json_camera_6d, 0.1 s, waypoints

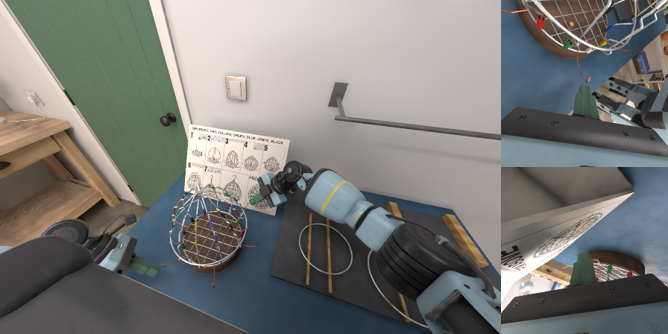R 11 129 632, -65 52 54, 40 85 -34, 0. L -265 281 454, 66 63 42, 40 19 -90, 0. Base. Head 18 40. Camera 580, 0 -77 -64
{"right": {"position": [0.011, 0.129, 0.632], "rotation": [0.644, 0.009, 0.765, 0.397, 0.851, -0.344], "gripper": 0.000}, "left": {"position": [-0.265, 0.281, 0.454], "rotation": [0.640, -0.758, 0.127, 0.398, 0.186, -0.898], "gripper": 0.000}, "base": [0.000, 0.000, 0.000], "head": [0.315, 0.699]}

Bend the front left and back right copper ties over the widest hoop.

{"right": {"position": [0.003, 0.140, 0.632], "rotation": [0.648, 0.005, 0.762, 0.393, 0.855, -0.339], "gripper": 0.000}, "left": {"position": [-0.257, 0.280, 0.464], "rotation": [0.640, -0.758, 0.126, 0.400, 0.188, -0.897], "gripper": 0.000}, "base": [0.000, 0.000, 0.000], "head": [0.330, 0.699]}
